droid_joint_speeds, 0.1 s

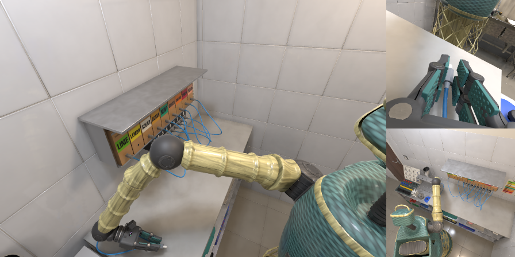R joints 113 4 5 78 6 -102 11, 659 -184 61, -91 19 -37, 20 98 0, 16. Torso joints 651. Base. Camera 514 191 919, -7 -82 -57, -99 10 -2

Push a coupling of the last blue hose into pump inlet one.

[0.56, -0.20, 0.07, 0.62, -0.89, 0.00, -0.60, 1.00, 0.000, 0.000, 0.000, 0.00]
